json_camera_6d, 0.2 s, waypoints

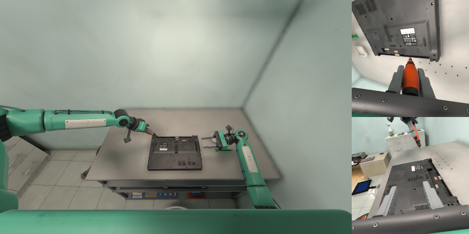R 176 156 724, -97 17 16, -1 -72 70, 50. L -160 96 727, 50 44 75, -83 0 56, 26. Base. Head 0 46. Camera 762, 0 -69 -72
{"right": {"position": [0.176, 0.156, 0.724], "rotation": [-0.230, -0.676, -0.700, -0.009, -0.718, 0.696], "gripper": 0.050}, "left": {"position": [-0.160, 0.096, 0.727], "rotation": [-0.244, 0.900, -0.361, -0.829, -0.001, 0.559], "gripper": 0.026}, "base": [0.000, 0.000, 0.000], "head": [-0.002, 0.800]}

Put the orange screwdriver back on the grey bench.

{"right": {"position": [0.127, 0.147, 0.713], "rotation": [-0.331, -0.656, -0.678, -0.008, -0.717, 0.697], "gripper": 0.050}, "left": {"position": [-0.113, 0.115, 0.709], "rotation": [-0.087, 0.842, -0.532, -0.750, 0.297, 0.591], "gripper": 0.000}, "base": [0.000, 0.000, 0.000], "head": [-0.001, 0.801]}
